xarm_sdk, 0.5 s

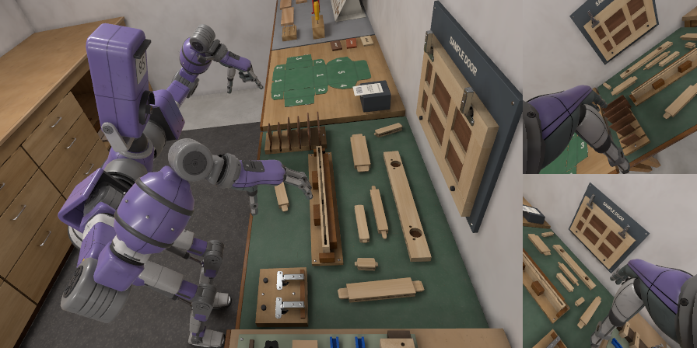R 536 -249 367, 19 2 -98, 93 31 18, 96, tips 15 -12 123, 21 106 124, 4 106 125, -13 107 122. L 375 373 298, 0 0 -100, -100 0 0, 72, tips 15 12 123, 15 -106 124, 6 -43 75, -10 -39 70. Base. Camera 641 -752 908, -18 72 -67, 98 8 -19
right.set_servo_cartesian([535.5, -248.9, 367.0, 169.5, 2.2, 107.9])
right.set_gripper_position(850)
right.move_thumb(15.0, -12.1, 123.0)
right.move_index(21.1, 105.7, 124.2)
right.move_middle(4.0, 106.4, 125.3)
right.move_ring(-12.5, 106.8, 121.6)
left.set_servo_cartesian([375.2, 372.9, 297.6, -180.0, 0.0, -90.0])
left.set_gripper_position(636)
left.move_thumb(15.1, 12.3, 123.0)
left.move_index(14.9, -105.7, 123.6)
left.move_middle(6.1, -43.5, 74.9)
left.move_ring(-9.9, -39.5, 70.1)
base.move(0.0, 0.0, 0.0)

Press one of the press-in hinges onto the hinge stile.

right.set_servo_cartesian([535.6, -248.7, 366.9, 169.5, 2.2, 107.9])
right.move_thumb(14.9, -12.0, 123.1)
right.move_index(21.1, 105.6, 124.3)
right.move_middle(3.9, 106.3, 125.3)
right.move_ring(-12.6, 106.7, 121.6)
left.set_servo_cartesian([380.7, 355.9, 284.4, -177.8, -4.4, -92.9])
left.set_gripper_position(484)
left.move_thumb(15.2, 0.4, 124.3)
left.move_index(15.2, -91.5, 125.4)
left.move_middle(6.4, -43.2, 74.6)
left.move_ring(-10.1, -40.7, 65.9)
